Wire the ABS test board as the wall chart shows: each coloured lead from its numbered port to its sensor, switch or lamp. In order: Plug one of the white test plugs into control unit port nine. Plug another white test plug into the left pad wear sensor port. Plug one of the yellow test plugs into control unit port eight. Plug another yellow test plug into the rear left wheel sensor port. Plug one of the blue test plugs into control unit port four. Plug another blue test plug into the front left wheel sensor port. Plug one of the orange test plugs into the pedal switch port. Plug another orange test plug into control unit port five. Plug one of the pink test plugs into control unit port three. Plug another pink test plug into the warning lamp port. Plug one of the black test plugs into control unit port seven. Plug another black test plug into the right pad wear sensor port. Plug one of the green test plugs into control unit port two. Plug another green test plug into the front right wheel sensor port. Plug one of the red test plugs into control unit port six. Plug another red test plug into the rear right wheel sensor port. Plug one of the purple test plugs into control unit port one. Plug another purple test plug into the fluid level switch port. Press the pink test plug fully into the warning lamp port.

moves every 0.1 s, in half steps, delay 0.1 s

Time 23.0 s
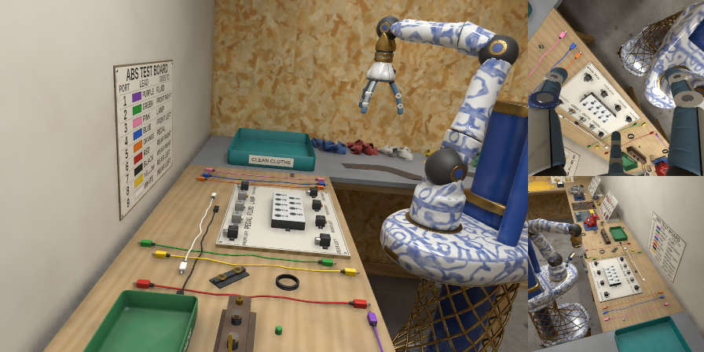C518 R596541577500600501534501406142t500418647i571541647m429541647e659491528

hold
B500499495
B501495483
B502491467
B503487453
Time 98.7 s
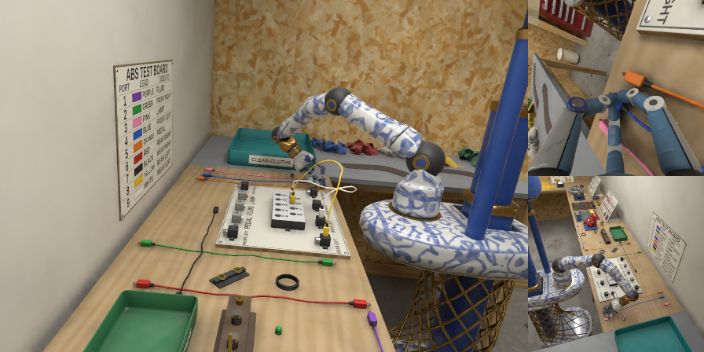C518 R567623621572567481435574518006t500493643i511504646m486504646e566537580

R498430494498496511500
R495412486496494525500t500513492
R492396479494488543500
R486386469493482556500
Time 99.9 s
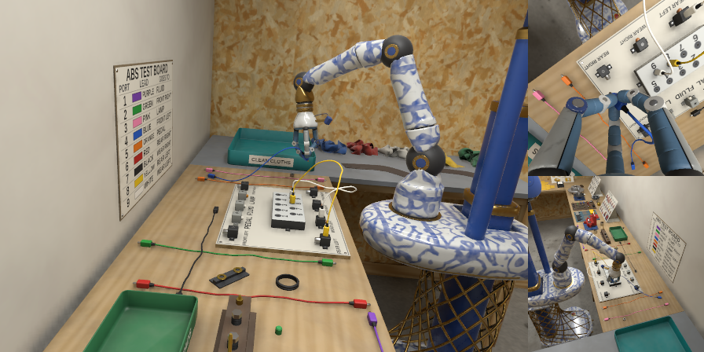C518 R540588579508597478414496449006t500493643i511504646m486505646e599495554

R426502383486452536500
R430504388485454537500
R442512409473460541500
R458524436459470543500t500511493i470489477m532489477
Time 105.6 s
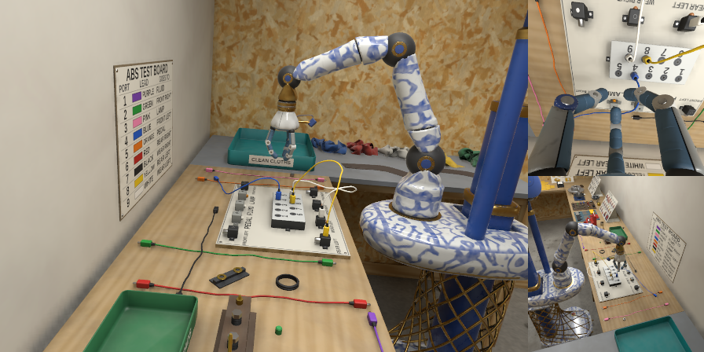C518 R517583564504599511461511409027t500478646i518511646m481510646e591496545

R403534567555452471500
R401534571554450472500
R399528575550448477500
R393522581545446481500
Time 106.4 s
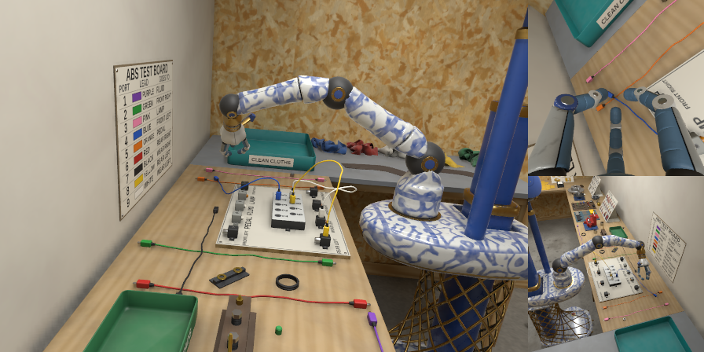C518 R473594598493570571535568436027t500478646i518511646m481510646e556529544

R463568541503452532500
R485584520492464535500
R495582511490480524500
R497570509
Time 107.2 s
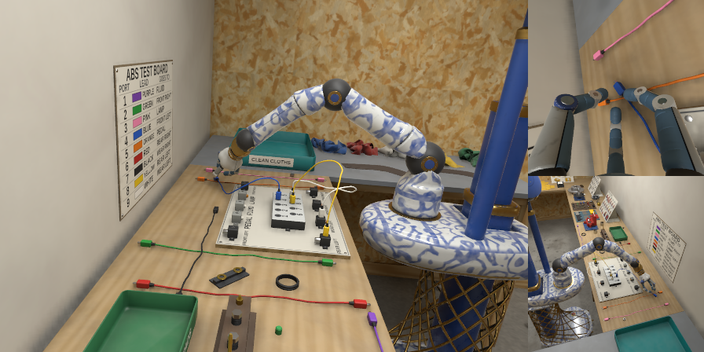C518 R466618605461567563535574443027t500478646i518511646m481510646e556530546

R500500500500498500500
hold
hold
R496506505
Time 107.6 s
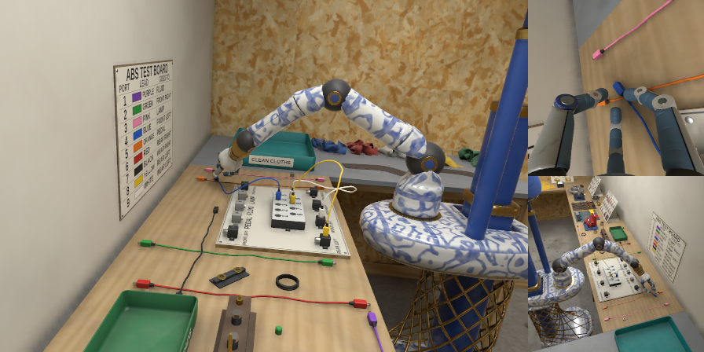C518 R466618605460567563536574444027t500478646i518511646m481510646e556530546

R492514510
R489524515500498500500
R487528519
R487526519500498500500
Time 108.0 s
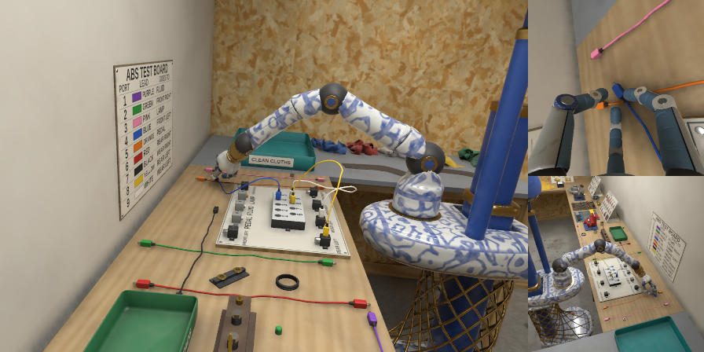C518 R464622609460567563536574444027t500478646i518511646m481510646e554535549

R487520519
R490514514
R494508509
R498506504m499502501
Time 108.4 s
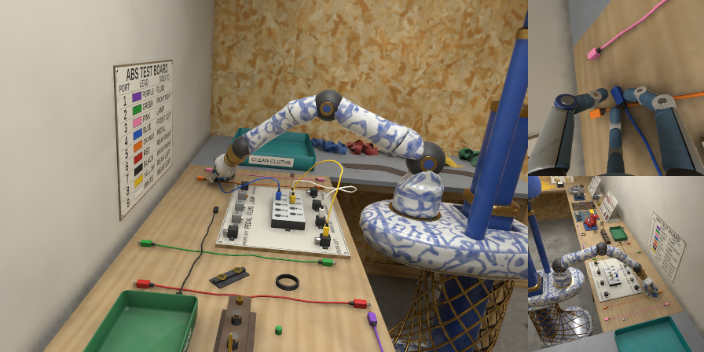C518 R462625611459567562537574444025t500478646i518510646m483508645e552539551

Ri500501501m499503502
Rm498504502
hold
R500504503m497505502
R497504507500498500500m497505503
R498504511i501502501m497506503
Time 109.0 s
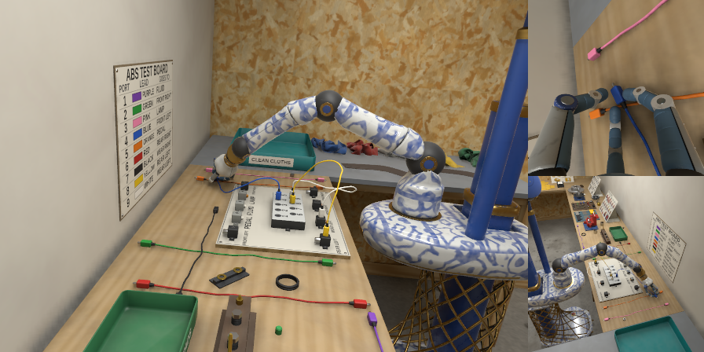C518 R462625612459567562537575444025t500478646i518510646m483509646e552539551

R498506511i501502501
R499508508i501502501m497506503
hold
Rm496507503
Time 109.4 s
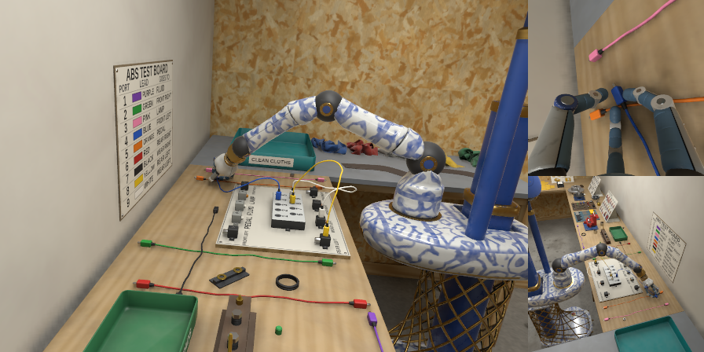C518 R461625613458567562537575445025t500478646i518510647m483509646e552539552

Ri502503501
Rm496508502
R499510506500502500500
R497510509500512500500m495509503
R495510511499522498500
R497514509499520498500
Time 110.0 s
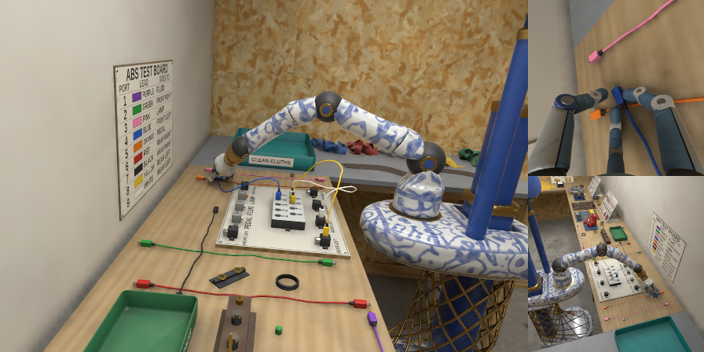C518 R461625614462567564533575442026t500478646i518510647m482510646e551542553

R500516507499514498500i502503501
Rm495509503
R500514507502504499500
Ri502505501m494510504
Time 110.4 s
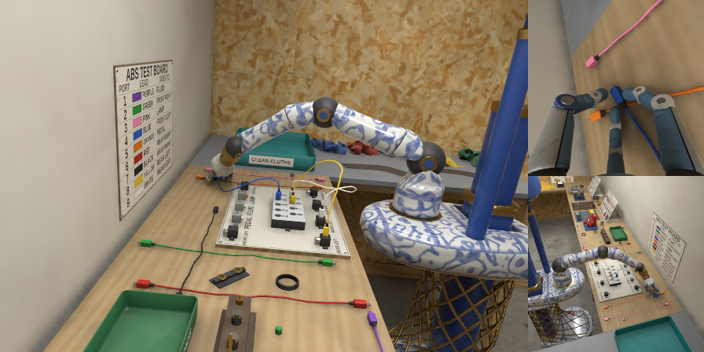C518 R461625614467567566529574439025t500478646i518509646m482509646e550545553

hold
Ri502505501m494510504
Rm494511504
Rt500503500i498502501m499504503
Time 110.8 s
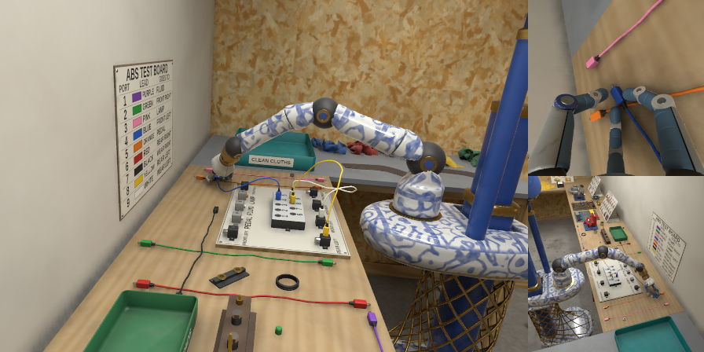C518 R461625614467567567528574440025t500478646i518509646m482509646e550545552

Rt500505500i497500500m502500501
Ri496499500m503500501
R500510507t500505500i496499501m504500501
Rt500505500i501503501m504501501
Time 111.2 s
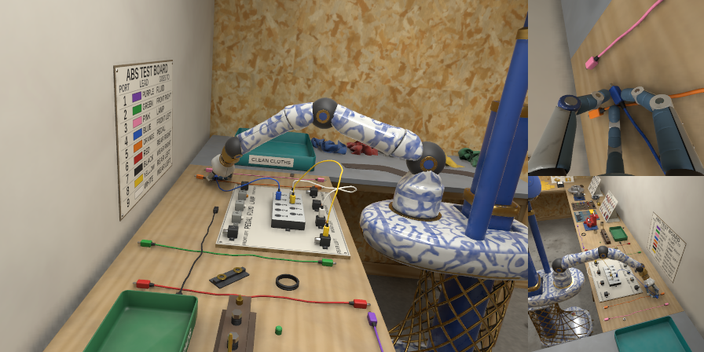C518 R461626614468567567529574440017t500483646i516506646m484505645e550545553

R501508504t500505500m504501501
Rt500505500m505501501
Rt500499500
Rt500505497i494499498m507500497
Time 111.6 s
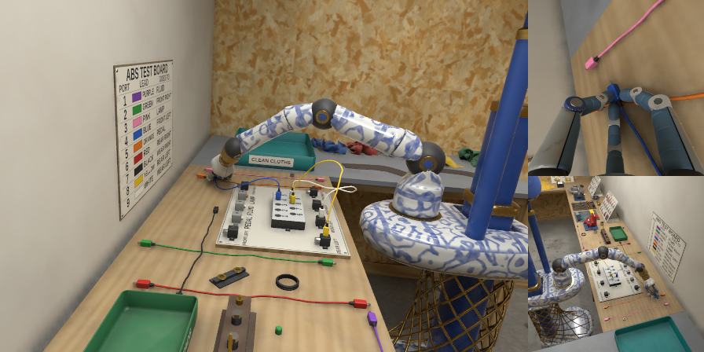C518 R461626615468567567528574440012t500488647i515506645m488503646e550546553

Rt500507497i493498498m508499497
Rm507500497
hold
Ri494499498
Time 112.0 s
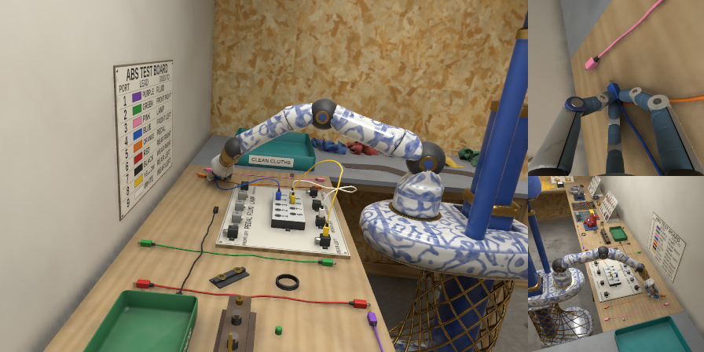C518 R461626615468567567528575440009t500489646i514506645m489503646e550546553

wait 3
R501504502
hold
hold
R500500500500500500500
hold
hold
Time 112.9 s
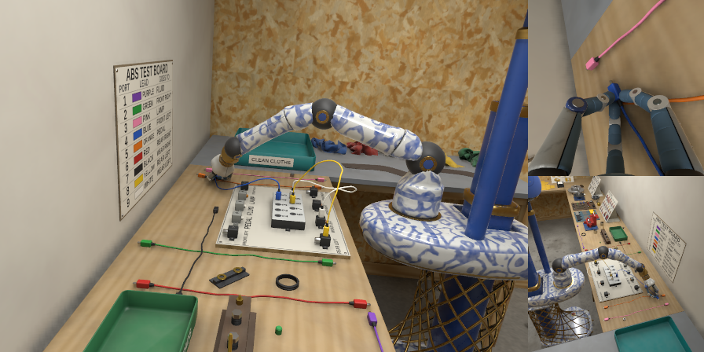C518 R461626615468567567528575440008t500490646i514506646m489504646e550546553

hold
R500500500
hold
Rm507498497
hold
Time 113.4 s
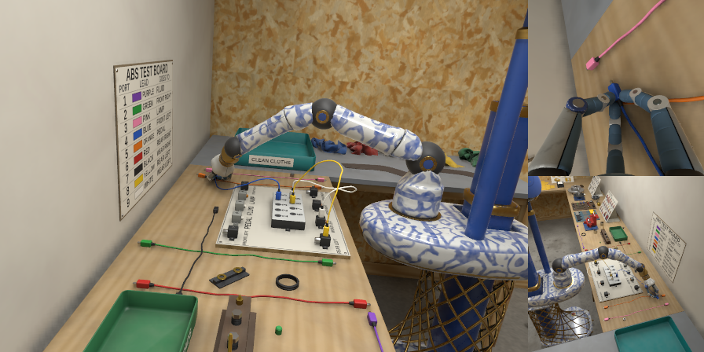C518 R461626615468567567528575440008t500490646i514507646m489504646e550546553

hold
Rt500503498i495498498m505499497
Rt500496499i499501499m499502499
Rt500490500i503503500m494506500
Rt500489501i505504501m492506501
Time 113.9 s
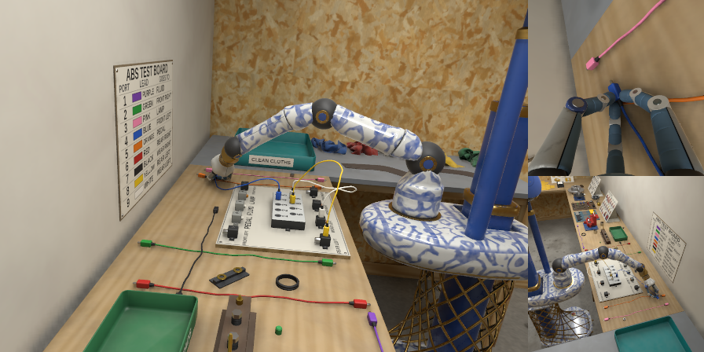C518 R461626615468567567529575440010t500488645i514507645m489504645e550546553

Ri505504501m492507501
Ri505504502
Ri504504502m495505502
Ri504504502
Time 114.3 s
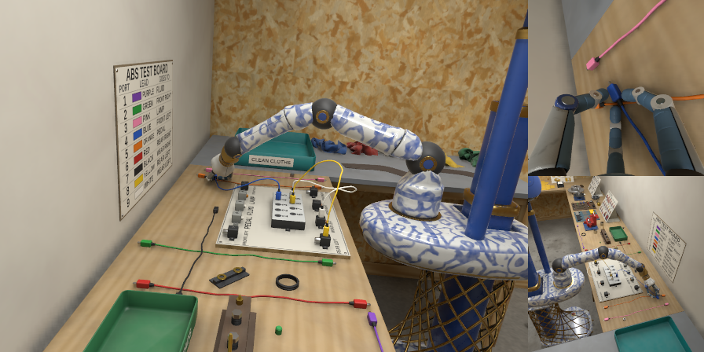C518 R461625615468567567528575440024t500479646i517509646m482509645e550546553

R502494499i504505502
R504480499499500498500m497505502
R508470494
R515468487499498498500i499499500m501499500
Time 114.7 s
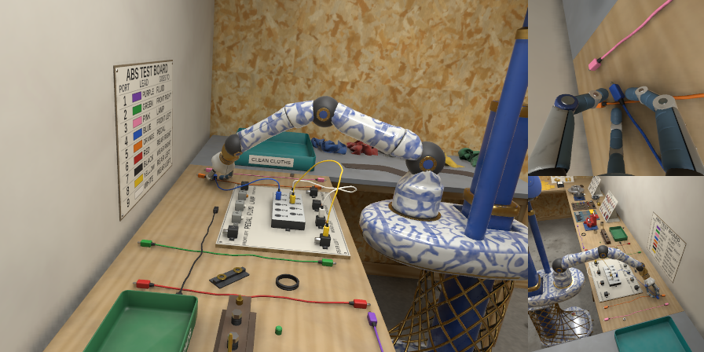C518 R462622614468567567529574439031t500479646i521513648m479514647e551542552

R517476483499496498500i498498499m502497499
R512486486
R507494493i499498499
R502496496500500500500
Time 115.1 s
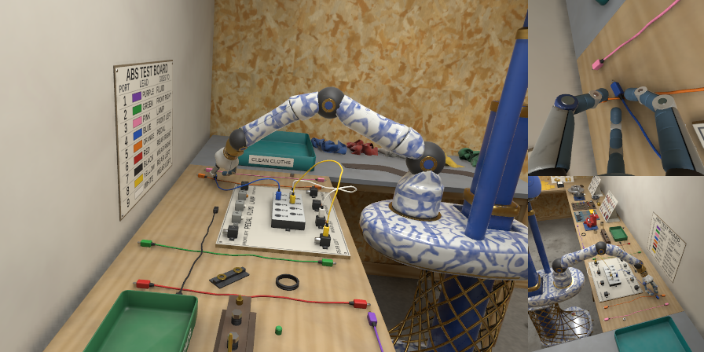C518 R464618611467568566530574440028t500479646i519511647m481511647e554536551

hold
R500500500
hold
hold
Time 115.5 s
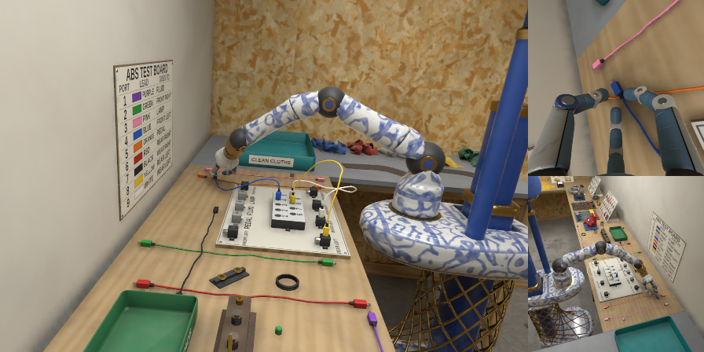C518 R464618611467568566530574440027t500479646i519511646m481511647e554536550

hold
R497506507500498500500
R494514512500494500500
R488520518501492502500
R486522522501492502500
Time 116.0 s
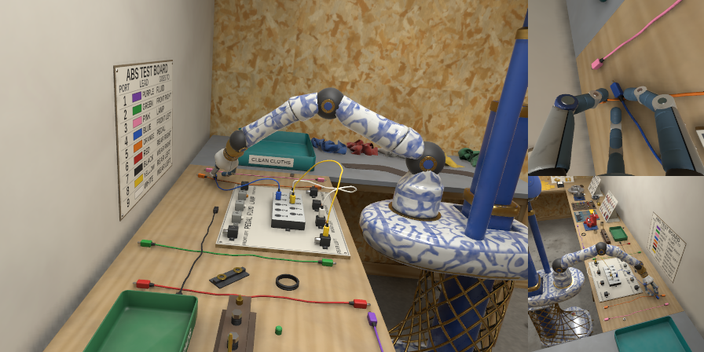C518 R463621613465567565532574441027t500479646i519511646m481511647e553538552

R487524524501494502500
R489520522501496502500
R490514514
R494508509
